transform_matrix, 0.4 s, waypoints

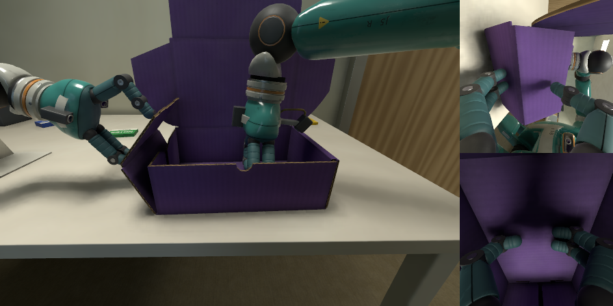R 502 -38 4, -1 11 -99, -100 -5 0, 42, tips 0 -30 129, 12 30 130, -12 29 130. L 496 127 100, 6 -94 -33, -4 -33 94, 67, tips 0 29 130, 12 -55 146, -12 -54 146. Base. Head 0 24. Camera 191 0 197, 91 0 -41, 0 -100 0
right matrix: 0.052 -0.999 -0.009 0.502 -0.993 -0.052 0.109 -0.038 -0.110 0.003 -0.994 0.004; gripper: 0.042; thumb: 0.000 -0.030 0.129; index: 0.012 0.030 0.130; middle: -0.012 0.029 0.130
left matrix: 0.997 -0.038 0.064 0.496 0.048 -0.332 -0.942 0.127 0.057 0.942 -0.330 0.100; gripper: 0.067; thumb: 0.000 0.029 0.130; index: 0.012 -0.055 0.146; middle: -0.012 -0.054 0.146
base: 0.000 0.000 0.000
head: 0.000 0.420

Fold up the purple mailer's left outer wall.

right matrix: 0.051 -0.999 0.003 0.501 -0.991 -0.051 0.120 -0.037 -0.120 -0.009 -0.993 -0.009; gripper: 0.047; index: 0.012 0.039 0.138
left matrix: 0.998 -0.031 0.061 0.498 0.049 -0.313 -0.949 0.125 0.049 0.949 -0.311 0.093; gripper: 0.068; thumb: 0.000 0.036 0.139; index: 0.012 -0.051 0.147; middle: -0.012 -0.049 0.147
